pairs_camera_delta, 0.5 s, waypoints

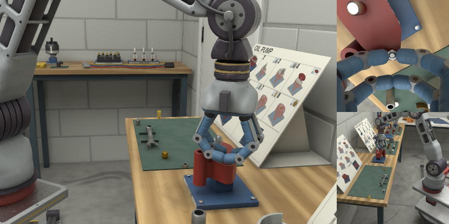R 105 87 631, -1 97 26, 93 11 -36, 7, tips 18 -12 131, 18 11 132, -18 6 129, -18 -6 129. Camera 343, 2 -96 -26

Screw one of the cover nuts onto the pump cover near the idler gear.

position x=-10 y=-2 z=+8 rotation rx=-0.2 ry=+36.5 rz=+9.9 grip=-7 thumb thumb_x=+0 thumb_y=+1 thumb_z=-1 index index_x=+0 index_y=-1 index_z=-1 middle middle_x=+0 middle_y=-1 middle_z=+0 ring ring_x=+0 ring_y=+0 ring_z=+0
